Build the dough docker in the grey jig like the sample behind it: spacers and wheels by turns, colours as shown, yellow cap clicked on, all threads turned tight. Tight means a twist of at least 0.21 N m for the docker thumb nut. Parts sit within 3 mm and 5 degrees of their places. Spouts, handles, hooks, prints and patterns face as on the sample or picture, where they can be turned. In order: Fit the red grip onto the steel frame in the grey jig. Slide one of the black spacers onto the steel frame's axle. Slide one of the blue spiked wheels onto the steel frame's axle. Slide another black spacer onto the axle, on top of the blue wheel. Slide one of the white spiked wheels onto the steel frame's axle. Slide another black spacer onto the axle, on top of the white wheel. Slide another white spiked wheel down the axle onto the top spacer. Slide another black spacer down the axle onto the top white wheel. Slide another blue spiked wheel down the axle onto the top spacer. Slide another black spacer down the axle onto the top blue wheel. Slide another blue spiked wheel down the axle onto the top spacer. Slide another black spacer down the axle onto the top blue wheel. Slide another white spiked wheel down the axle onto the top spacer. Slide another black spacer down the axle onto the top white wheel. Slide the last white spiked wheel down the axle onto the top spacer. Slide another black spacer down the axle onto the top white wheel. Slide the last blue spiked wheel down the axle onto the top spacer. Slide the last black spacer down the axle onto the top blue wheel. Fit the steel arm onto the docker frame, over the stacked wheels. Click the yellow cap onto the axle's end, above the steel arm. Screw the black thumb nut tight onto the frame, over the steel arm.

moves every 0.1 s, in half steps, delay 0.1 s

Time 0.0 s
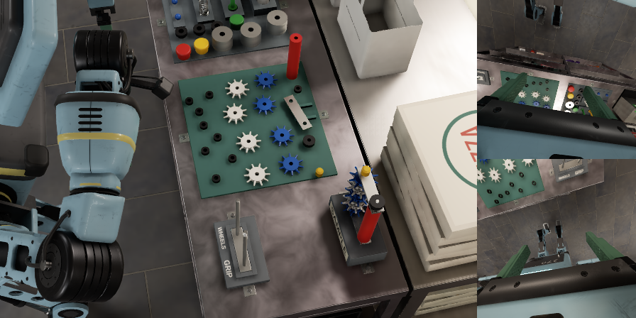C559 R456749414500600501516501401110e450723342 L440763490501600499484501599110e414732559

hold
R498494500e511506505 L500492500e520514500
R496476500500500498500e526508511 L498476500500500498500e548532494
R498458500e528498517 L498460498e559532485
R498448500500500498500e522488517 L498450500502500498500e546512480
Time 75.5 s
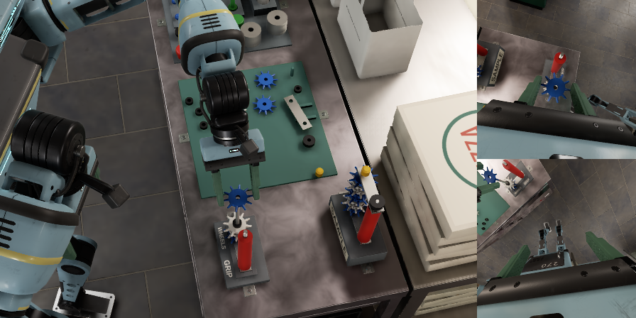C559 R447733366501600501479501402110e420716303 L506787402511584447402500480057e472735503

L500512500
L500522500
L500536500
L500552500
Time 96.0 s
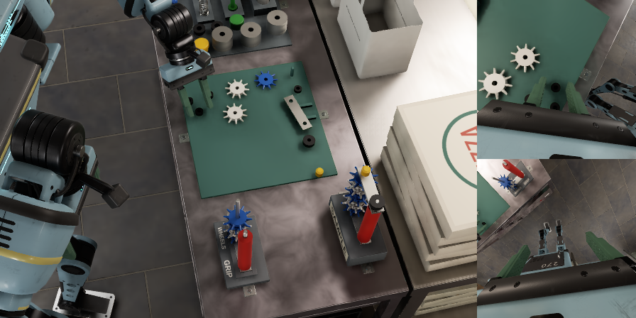C559 R447733366501600501479501402110e420716303 L485829482527584452413500451029e416760559

L500504500
hold
hold
L500500500500502500471
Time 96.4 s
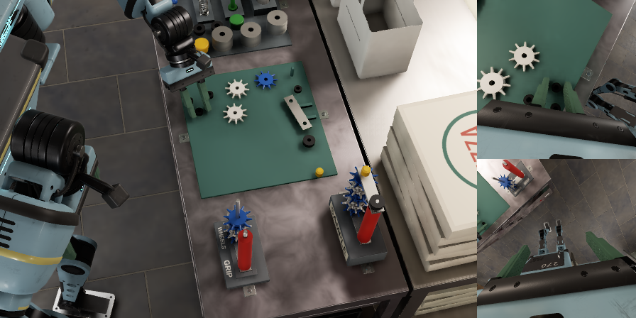C559 R447733366501600501479501402110e420716303 L485829482527584452413500450029e417760559

hold
hold
hold
L500496500
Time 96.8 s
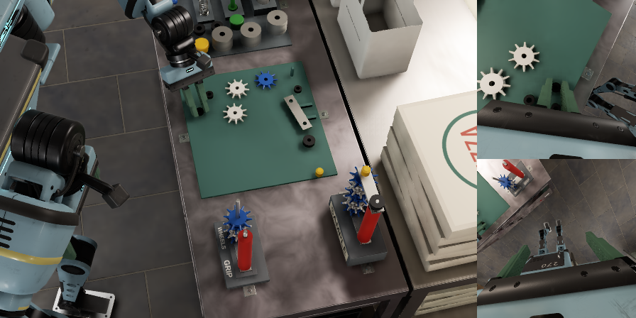C559 R447733366501600501479501402110e420716303 L485829482527584452413500451017e417760559

L500478500
L501456492
L508440467
L515434442
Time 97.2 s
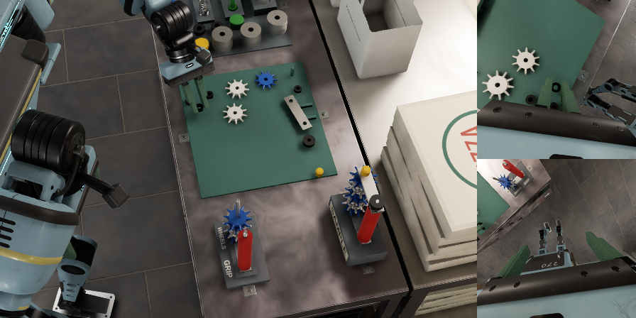C559 R446733366501600501479501402110e420716303 L485821479527584452413500451017e417759559

L521440423502500500500
L523446412
L523450409
L521450409
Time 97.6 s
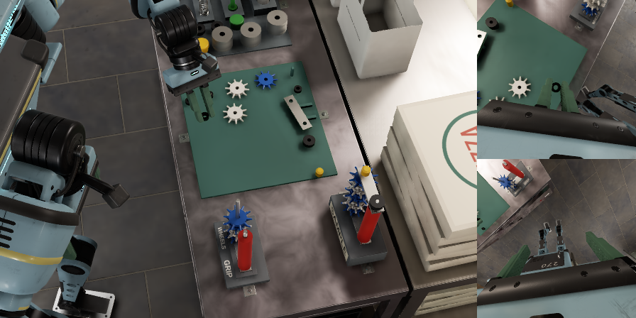C559 R447733366501600501479501402110e420716303 L490809461527584453413500451017e434753552

L521450411e582456444
L523450410
L523450410
L521450409
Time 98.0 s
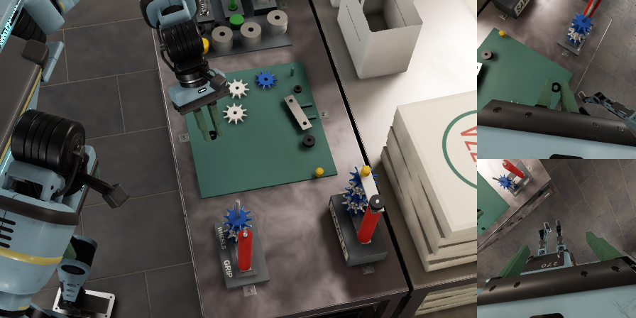C559 R447733366501600501479501402110e420716303 L495798442526584453413500451017e451744539

L521448411
L523450410e553456421
L525454408
L527460406
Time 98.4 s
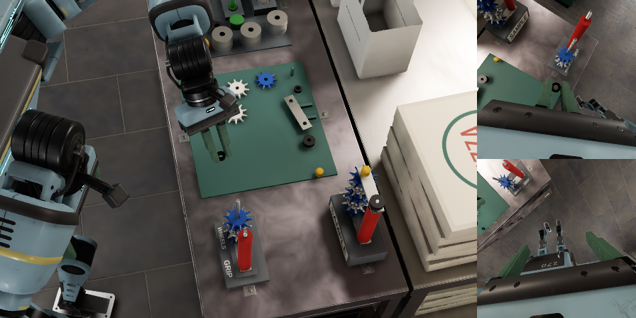C559 R447733366501600501479501402110e420716303 L499789425526584453413500451017e461737527

L531472406
L531490412500498500500
L526508434
L515518462e513498460
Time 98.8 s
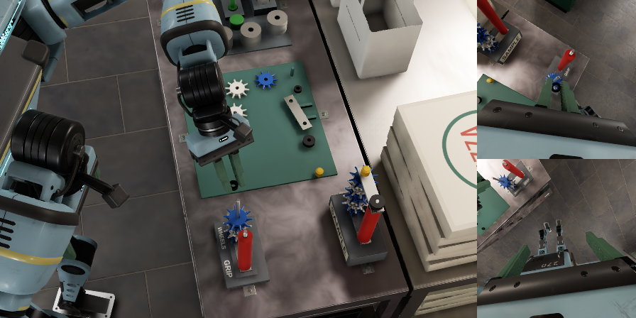C559 R447733365501600501479501402110e420716303 L505784405526584453413500451017e470733508

L508514485e506500481
hold
hold
L500500500
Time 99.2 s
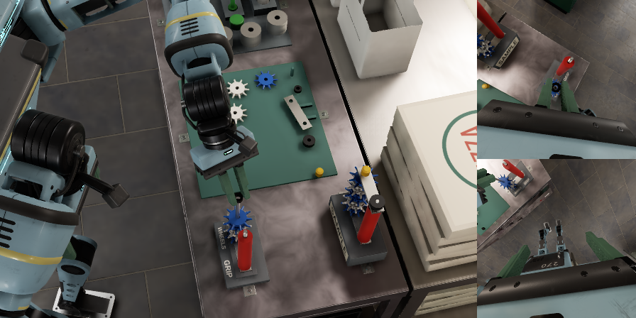C559 R447733366501600501479501402110e420716303 L506787402527584453413500451017e472733502

hold
L498502500
L498504500
hold
L500506500
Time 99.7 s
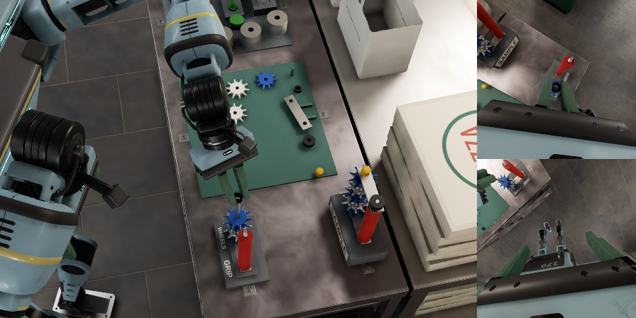C559 R447733366501600501479501402110e420716303 L506787402527584453413500451017e472733502

L500510500
L498514500
L498524500
L500540500
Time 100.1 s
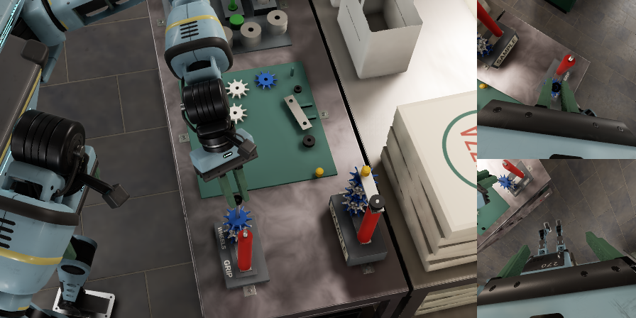C559 R447733366501600501479501402110e420716303 L506789402527584453413500451017e472734502

L500558500
L500570502
L500560500
L500542500e504514498
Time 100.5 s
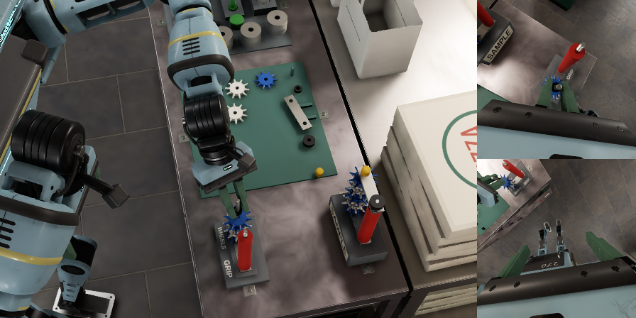C559 R447733366501600501479501402110e420716303 L506803402527584453413500451017e474741501

L500522500
hold
hold
hold
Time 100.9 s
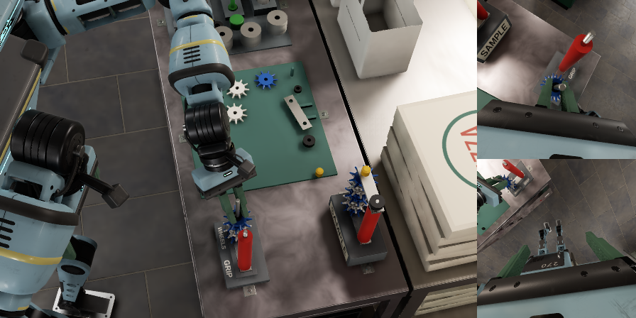C559 R447733366501600501479501402110e420716303 L506806402527584453413500451017e474742501

L500498500500500500540
L500500500500500500540
L500500500500500500540
L500500500500500500531
hold
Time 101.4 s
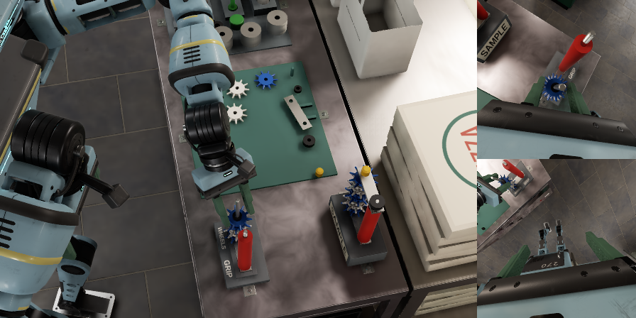C559 R447733366501600501479501402110e420716303 L506806402527584453413500451058e474742501

hold
L495496509
L485490526
L474486550
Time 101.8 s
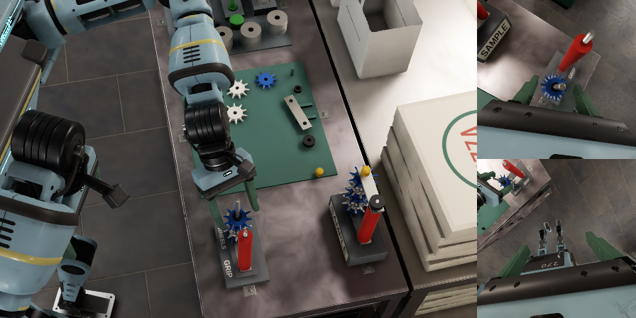C559 R447733365501600501479501402110e420716303 L506806402527584453413500451068e474741502

L464486571500502500500
L466496587500504500500
L481510593500504500500e456508586
L496522595500504500500e453516580
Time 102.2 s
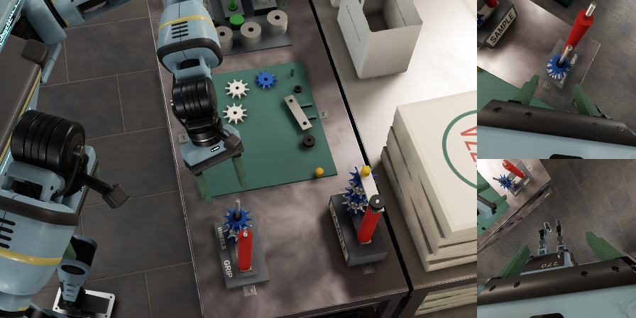C559 R446733366501600501479501402110e420716303 L499804419526584452412500452068e466742521

L506528594500504500500e451522577
L512530595500504502500
L512530595500506502500
L512530595
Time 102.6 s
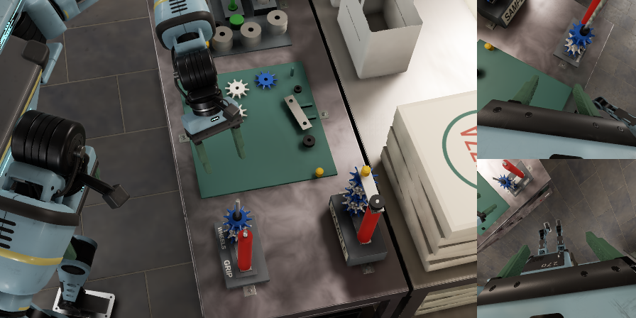C559 R447733366501600501479501402110e420716303 L500809437525584451411500454068e457746533

L512532595500504500500
L513530593500504500500
L511530593500506500500e447516541
L511530593
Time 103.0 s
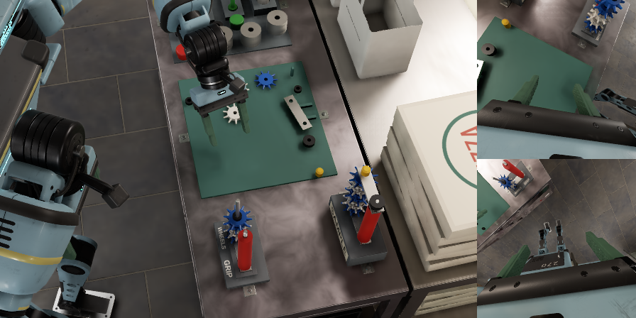C559 R447733366501600501479501402110e420716303 L503816460523584450409500457068e442753547

L511530591500504500500
L510532577502504502500
L509524555502504500500
L504516532
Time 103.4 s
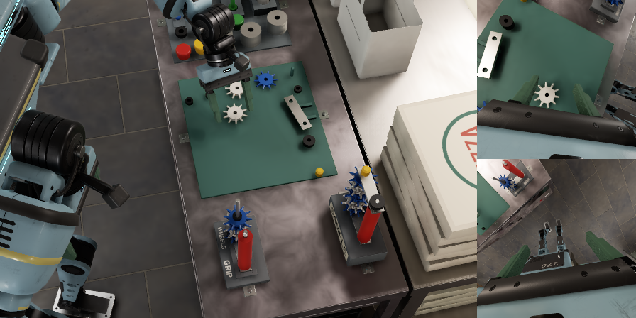C559 R447733366501600501479501402110e420716303 L505822476522584450408500460068e436755551

L501508512
hold
hold
L500500500
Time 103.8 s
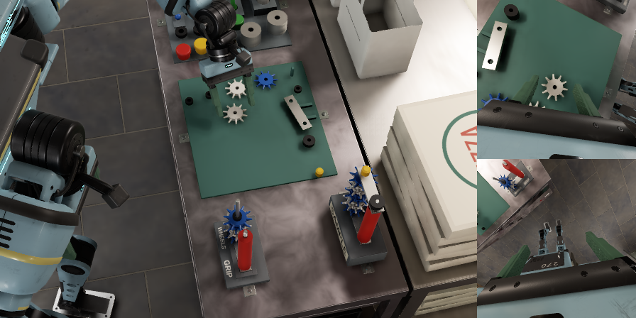C559 R447733366501600501479501402110e420716303 L506824480521584450408500461068e434756552

L500506500
L502518500
L502526500
L500524500
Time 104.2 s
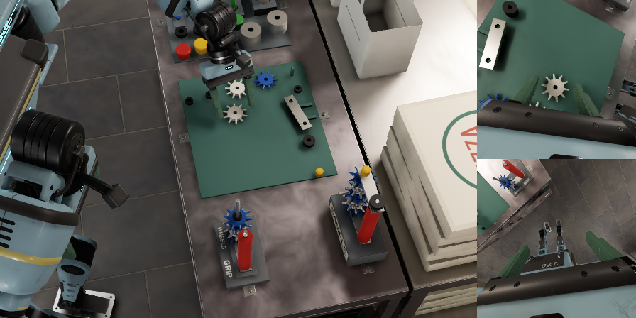C559 R447733366501600501479501402110e420716303 L506827480521584450408500461068e435757552

L500516500
hold
hold
hold
L500500500500500500460
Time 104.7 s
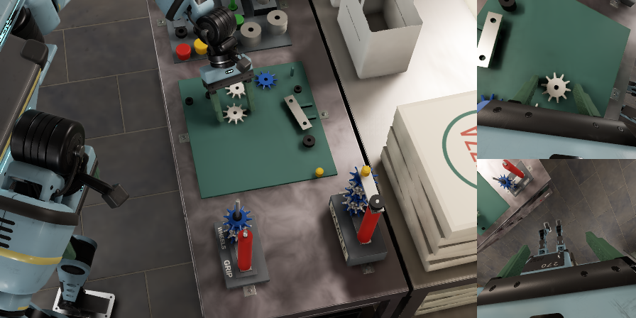C559 R447733366501600501479501402110e420716303 L506829480522584450408500461068e436757551

L500500500500500500460
L500500500500500500460
L500500500500500500490
L500498500500500500490
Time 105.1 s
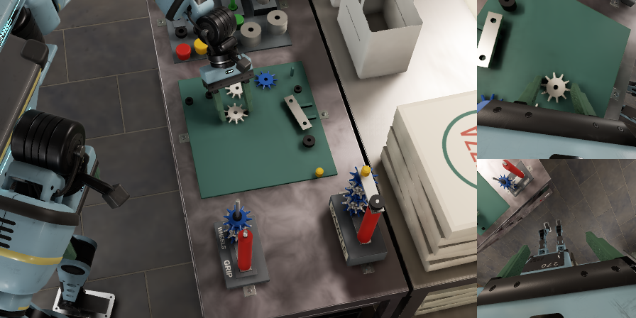C559 R447733366501600501479501402110e420716303 L506829480522584450408500461057e436757551

L500480498500500500490
L501458492
L500440470500504500500
L499434446500506500500e523478487
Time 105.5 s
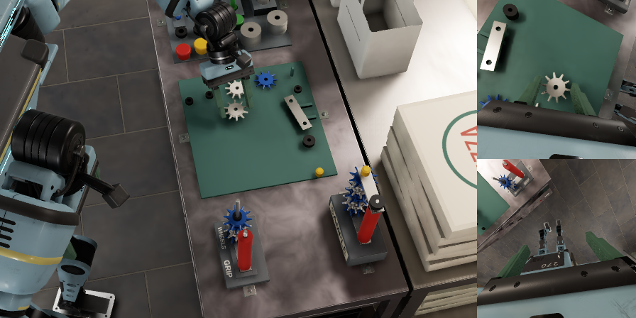C559 R447733366501600501479501402110e420716303 L506822478521584450408500462057e435756552

L499438426500508500500e539472475
L498446416500508500500
L497448412498506500500
L497450412498506500500
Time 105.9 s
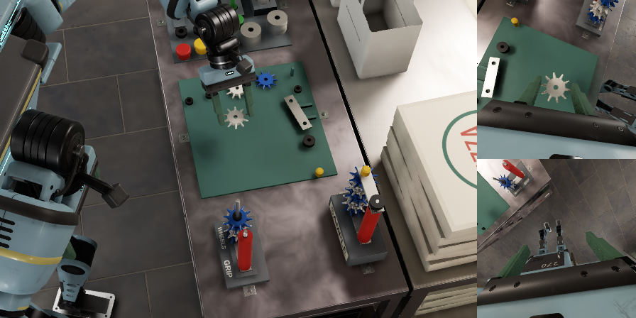C559 R447733366501600501479501402110e420716303 L505809461518584449406500466057e444750546

L499448411500508500500
L499450411500508500500e552464447
L499450411500506500500
L499448411500506500500
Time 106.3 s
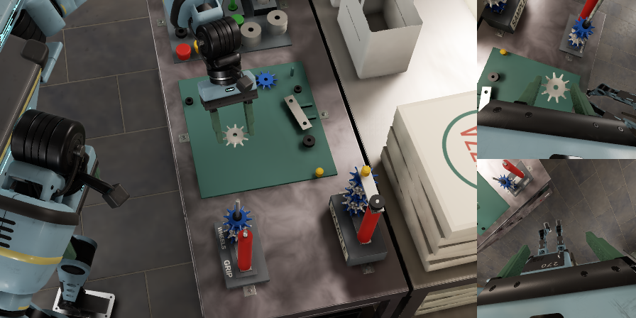C559 R447733366501600501479501402110e420716303 L505798441516584448404500471057e455743535

L497450412500506500500
L497450412498508500500
L501454409498508500500e539466427
L503462407500506500500
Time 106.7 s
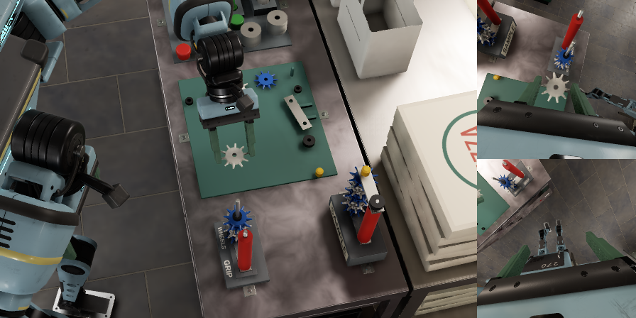C559 R447733366501600501479501402110e420716303 L505788422512584447403499477057e464736521

L504474405500506498500
L505490409
L506508433500502500500
L505518461
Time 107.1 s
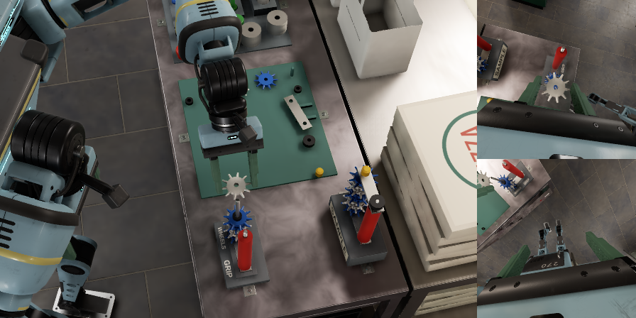C559 R447733365501600501479501402110e420716303 L505785404511584447402500480057e471734505

L502514486
L500506496
hold
L500500500
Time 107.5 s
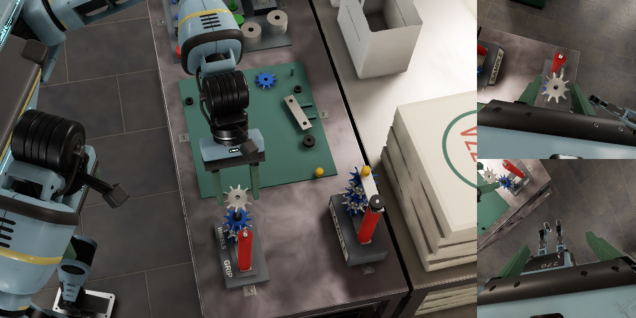C559 R447733366501600501479501402110e420716303 L506787402511584447402500480057e472734503

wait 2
L500502502
L500504502
L500506500
L500508500
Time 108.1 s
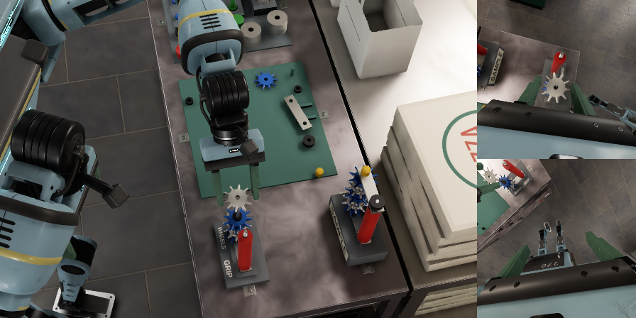C559 R447733366501600501479501402110e420716303 L506788402511584447402500480057e472735503

L500512500
L500522500
L500536500e504510498
L500554500e506518497
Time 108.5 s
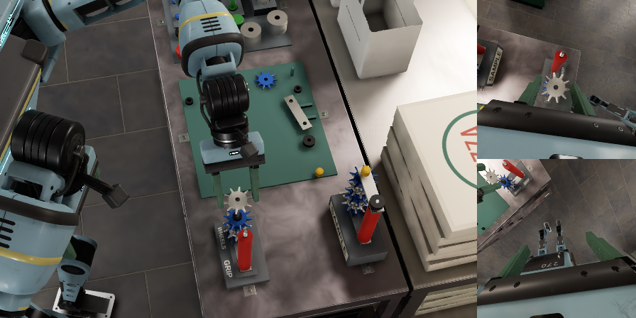C559 R447733366501600501479501402110e420716303 L506791402511584447402500480057e473736503

L498562500e506520497
L498554500e506522497
L500536500e504516498
L500520500
